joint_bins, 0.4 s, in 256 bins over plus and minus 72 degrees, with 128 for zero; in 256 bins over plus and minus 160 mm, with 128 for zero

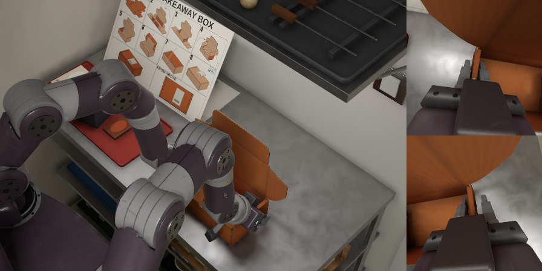R joints -14 42 38 91 19 -30 -5, 533 -110 41, 61 -1 -79, -1 -100 1, 33. L joints -14 40 44 86 19 -28 -6, 534 103 34, 61 0 -79, -1 -100 0, 21. Torso joints 806. Base. Camera -163 -623 1311, 46 47 -75, 71 -70 0

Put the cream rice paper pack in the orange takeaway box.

128 128 128 128 128 128 128 89 128 127 128 129 128 128 128 57 128 128 128 128
